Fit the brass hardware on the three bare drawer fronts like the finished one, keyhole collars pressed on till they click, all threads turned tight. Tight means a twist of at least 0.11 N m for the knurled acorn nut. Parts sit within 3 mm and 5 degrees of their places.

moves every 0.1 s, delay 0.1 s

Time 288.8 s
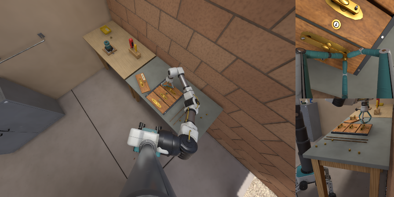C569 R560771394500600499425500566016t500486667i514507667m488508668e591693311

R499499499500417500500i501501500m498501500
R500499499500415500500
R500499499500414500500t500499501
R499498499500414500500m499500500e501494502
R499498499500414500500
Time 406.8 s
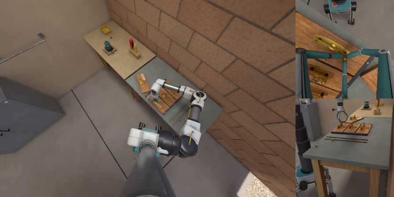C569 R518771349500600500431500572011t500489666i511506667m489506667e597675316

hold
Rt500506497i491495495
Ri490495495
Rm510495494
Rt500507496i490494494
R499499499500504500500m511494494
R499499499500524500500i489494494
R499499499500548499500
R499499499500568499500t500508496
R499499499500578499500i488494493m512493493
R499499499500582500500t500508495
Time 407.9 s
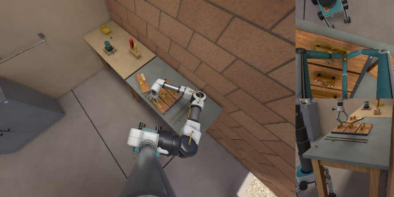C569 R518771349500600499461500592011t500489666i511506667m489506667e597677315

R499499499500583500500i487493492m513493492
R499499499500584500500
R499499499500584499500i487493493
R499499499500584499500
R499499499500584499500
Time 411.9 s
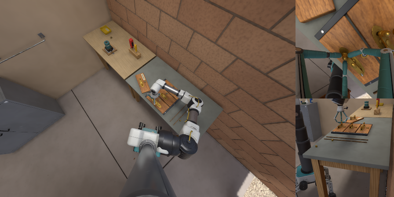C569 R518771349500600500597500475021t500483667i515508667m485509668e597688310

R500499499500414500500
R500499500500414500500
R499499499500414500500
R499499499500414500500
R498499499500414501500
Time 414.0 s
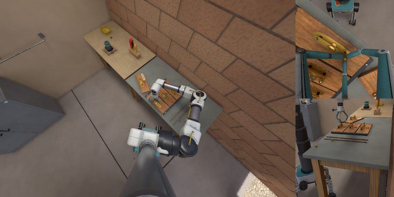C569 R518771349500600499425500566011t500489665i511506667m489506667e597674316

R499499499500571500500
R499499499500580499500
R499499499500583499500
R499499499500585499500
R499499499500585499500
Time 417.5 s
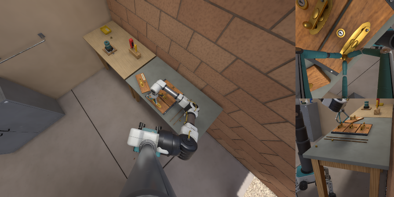C569 R518772349500600500455500411020t500483667i515508667m485509667e594701304

R499499500499414501500
R499499499499415501500
R499499499500415501500
R499499499500414501500
R499499499500414501500
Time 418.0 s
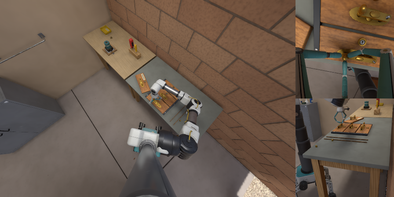C569 R518772349500600499561499421021t500483667i515508667m485509667e596692309

R499499499500414500500
R499499500500414501500e503485506
R499499499500414501500
R499499499500414501500
R500499499500415501500
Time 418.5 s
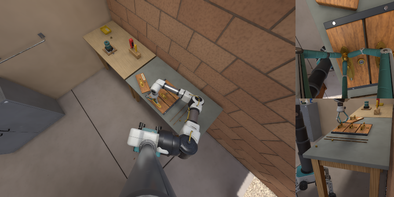C569 R518772349500600499598500520021t500483667i515508667m485509667e597685312

R499499499500415501500
R499499500500415500500
R499499500500414501500
R499499500500414500500
R499499499500414501500
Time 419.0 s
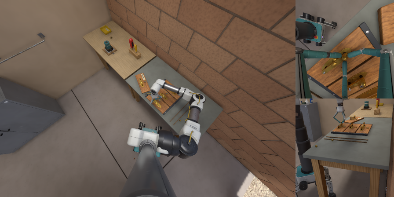C569 R518772349500600499525501597021t500483667i515508667m485509667e597679314

R499499499500414501500
R499499499500418501500t500502500i498499500m502499500
R499499499500439500500t500505500i496498500m504498500
Ri496498500
R499499499500484500500t500505500i496498500m504498500
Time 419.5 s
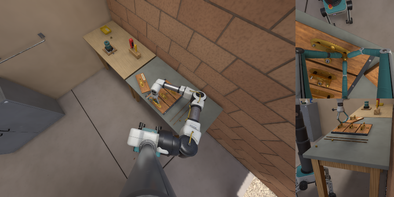C569 R518772349500600499431500572015t500486667i512507667m488507667e596675316

Rt500501499i498499499m502499499
R499499499t500505496i494496496m506496496
Rt500509494i489493493m511493493
Rt500507496i491494494m509495495
hold
Ri492495495
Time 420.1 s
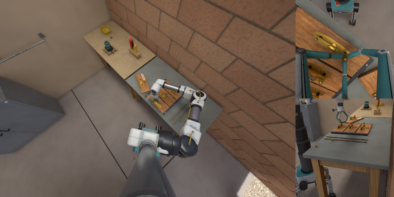C569 R518772349500600499425500566012t500488666i511506667m489506667e597675316

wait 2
R499498499500524499500
R499498499500549499500
R499498499500571499500
R499499500500580499500
R499499500500584499500i490495494m510494494
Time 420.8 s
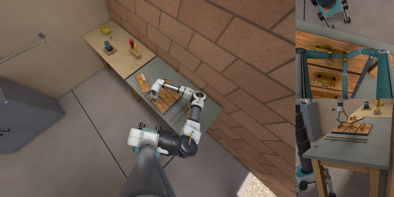C569 R518772348500600499473501596012t500488666i511506667m490507667e597677315

R499499499500585499500t500508496i488494493m511493493
R499499499501585499500t500509495i487494492m512492492
R499499499501585499500
R499499499500585499500
R499498499500585500500
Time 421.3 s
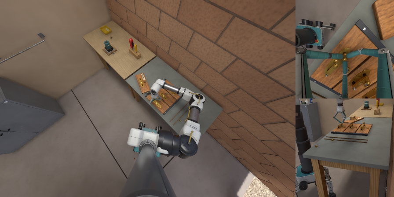C569 R518772349500600499574500567011t500489666i511505667m490507667e597683313

R499498499500585500500
R499498499500586499500
R499499499500586499500e500521490
R499499498500586499500
R499499498501585499500i486495492
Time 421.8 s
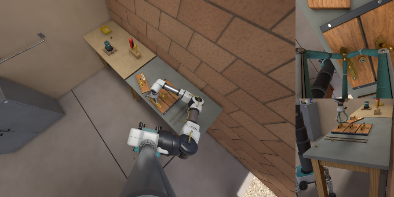C569 R518772349500600499593500463011t500489666i511505667m490507667e597690310

R499498498500585499500
R499499499500585499500
R499499499500585499500
R499498498501585499500
R498499499501585499500
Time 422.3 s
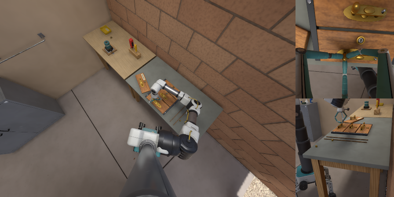C569 R518772349500600499508499400011t500488666i511505667m489507667e596697306

R498498499501585499500
R498499499500585499500
R498499499500585499500
R499499499500586499500e489527484
R499499499500586499500i486496492
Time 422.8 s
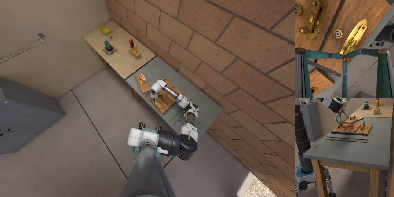C569 R518772349500600499414499448011t500488666i511505667m489507667e592706301

R499499499500582499500t500506497i489497494m509494494
R499499499500563499500t500502499i496499498m504498498
R499499499501536499500t500499500i501500500m500500501
R499499500501495500500t500499500m499500500
R498499499501459500500t500498500i502501500m498501500
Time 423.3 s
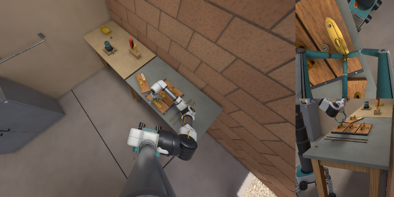C569 R518772349500600499402500520013t500487666i512505667m489507667e589713297

R499499499500434500500t500498500i502502500m498501500
R499499500500422500500t500498500m498501500
R499499499500417500500
R499499499500415500500t500499500i501501500
R499499499500414500500t500499500
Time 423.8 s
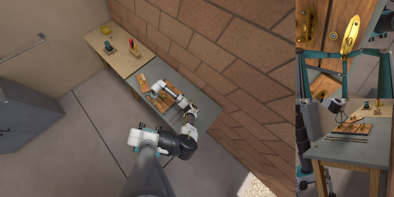C569 R518772349500600500428500431019t500484667i514507667m486508667e593704302

R500499499500414500500i501501500m499500500
R499499500500415501500t500499501
R499499500499415501500
R499499499499415501500
R499499499500414500500
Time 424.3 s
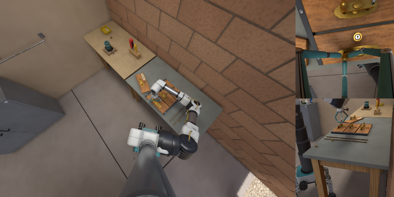C569 R518772349500600499531499405022t500483668i515508667m485508667e596695307

R499499499500414501500
R499498499500414501500
R500499499500414501500
R499499500500414501500
R499499499500414501500
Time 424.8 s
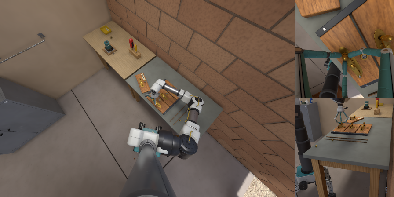C569 R518772349500600499599500487022t500483668i515508667m485508667e597687311

R499499500500415500500
R499499499500415500500
R499499500500415500500
R499499499500414501500
R499499499500414501500
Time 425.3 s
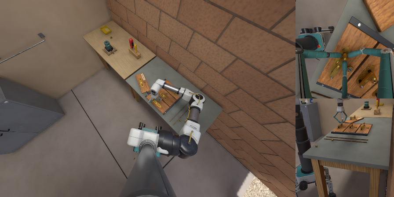C569 R518772349500600500556500583022t500483668i515508667m485508667e597681314

R499499499500414501500
R499498499500414500500
R499499499500414500500
R499499499500418500500t500503500i498499500m502499500
R499499499500439500500t500505500i496498500m504498500
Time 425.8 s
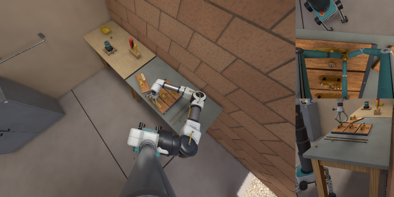C569 R518772349500600500450500586021t500484668i515508667m485508667e597675316

Rt500505500i496498500m504498500
R499499499500484500500t500505500i496498500m504498500
Rt500500499i499500500m500501500
Rt500504497i495497497m505497497
Rt500508494i491494494m510494494
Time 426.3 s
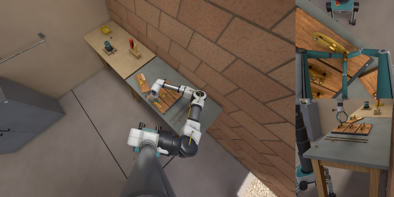C569 R518772349500600500425500566012t500488667i511507667m488506667e596674316

Rt500512493i487492492m514492492
Rt500511494m513493492
Rt500510494
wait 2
R498498499500523500500t500513492i483490489m517491489
R498498499499546500500i482490488m518490488
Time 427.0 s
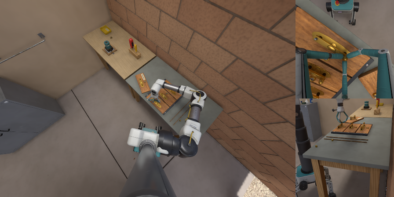C569 R518772349500600500427500569011t500489666i511506667m489506667e596674316

R498498499499565499500t500514492
R498498499499574499500
R498498499500577499500e502515494
R498498500500578499500
R499498500500578499500
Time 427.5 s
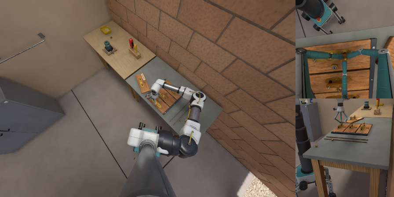C569 R518772348500600499510501600011t500489666i511507667m489506667e597679314

R499498500500579499500
R499498500500579499500
R499498500500579499500
R499498500500579499500
R499498500500579499500
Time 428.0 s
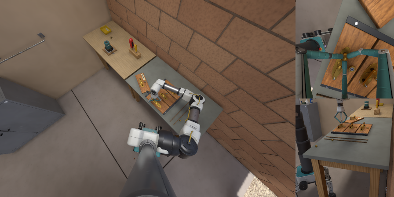C569 R518772349500600499590500543011t500489666i511507667m489506667e597684312

R499498500500579499500t500513492i482489487m519491487
R500498499500579500500
R500498499500579500500
R500498499500577500500
R500498499500568499500
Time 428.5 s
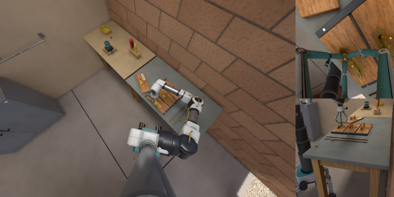C569 R518772349500600499584500445011t500489666i511506667m489506667e597690309

R500498499500557499500
R500498499500547499500
R500498499500543500500e500513492
R500498499501541500500
R499498498501540500500
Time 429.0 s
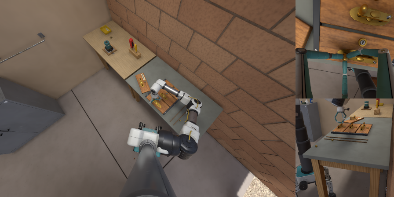C569 R518772349500600499531499405011t500489666i512505667m490507667e596695307

R499498498501540500500t500511494i482492489m517491489
R499498498500540500500t500513493i480492487m518490487
R499498498500540500500t500511495i482493489m516490489
R499498498500540500500t500512494i481493488m517490488
R499498498500540499500t500513493i480493487m518489487
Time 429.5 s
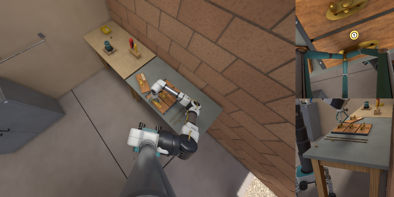C569 R518772349500600499480499402011t500489667i512504667m490507667e595699305

R499498498500540500500
R499498498500540499500
R498498498501540500500
R498498498501540499500
R499498498501539500500t500512493i478495487m517487487
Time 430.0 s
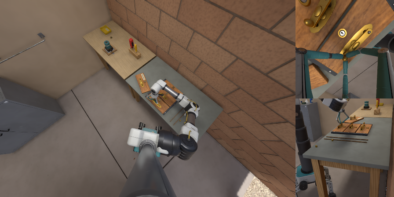C569 R518772349500600499433499425012t500489667i513503667m491509667e594703302

R499498498500532499500
R499498498500525500500
R499498499500519500500i477498487m516485487
R498498499501516500500
R498498499501514499500m515483487
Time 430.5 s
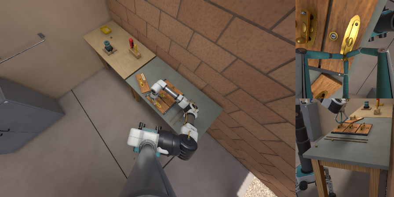C569 R518772349500600499412499452012t500489667i513503667m491510667e593706301

R498498499501513499500i476499486
R498498499500513499500
R499498499500514500500m514482486
R499498499500514500500
R499498499500514500500
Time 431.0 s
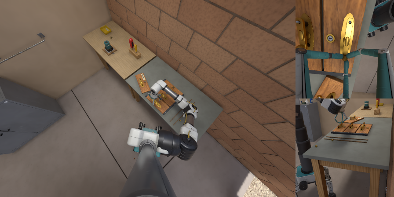C569 R518772349500600499406499466011t500489667i511506666m491510667e592707300

R499498499500514499500i478497487m514481486
R499499499500499500500
Rm513480486
hold
hold
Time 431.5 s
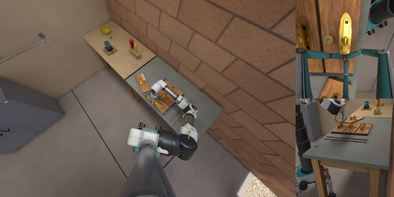C569 R518772349499600499404499471011t500489667i510506666m491510667e592708300

hold
Rt500510495i485495491m512488490
Rt500503498i494499497m504494497
Rt500499500i500500501m500500501
Rt500499500i501501500m499500500
Rt500498500i501501500m498501500
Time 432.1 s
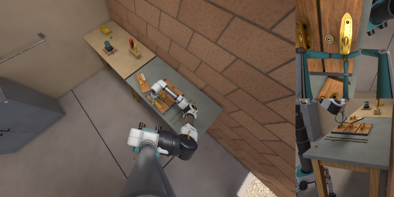C569 R518772349499600499405499470013t500487667i511507667m491510667e592708300

Rt500498500i502501500m497501500
Rt500497500i503502500m497502500
Ri502501500m498501500
Rt500498500m498499500
Ri501500500m498498500
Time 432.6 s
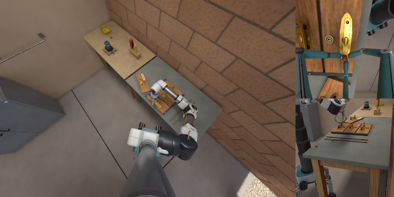C569 R518772349499600499404499471021t500483667i514509667m487511667e592708300

Rm498498500
hold
hold
R499491499t500499500m499500500
R500483499500499500500
R505472495500496500500
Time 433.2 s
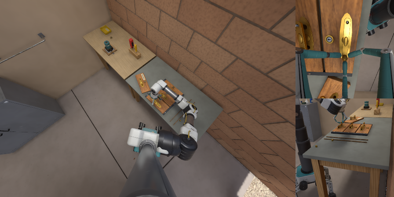C569 R518771349499600499404499470023t500482667i515509667m485509668e592707301

R513466488500491500500
R529470474500484500500
R545477462501478500500
R557488452500474500500
R563496447500473499500
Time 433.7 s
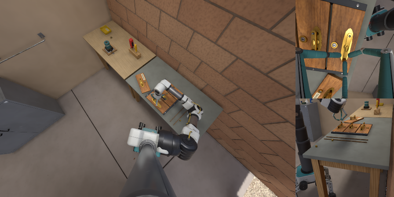C569 R530761340499600500412499452023t500482667i515509667m484509668e606702295

R565502445500472499500
R564506445500472499500
R564509445500471500500
R564510445499471500500
R564512445499471499500
